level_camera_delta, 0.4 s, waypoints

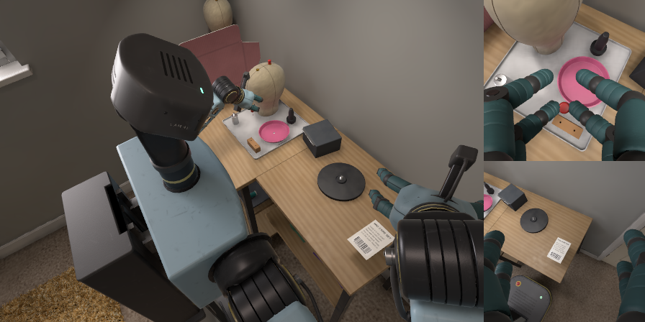R 215 405 227, 38 67 64, 85 1 -52, 112, tips 19 -66 131, 19 66 131, -19 66 131, -19 -66 131. L -62 734 889, 33 77 55, 86 -1 -51, 21, tips 19 19 131, 19 -18 131, -19 -12 129, -19 12 130. Base. Camera 934, -11 77 63, 99 14 0

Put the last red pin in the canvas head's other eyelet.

R500500500500500500500 L516399623500491501501t500500500i500500500m500517492r500483492 B500500500
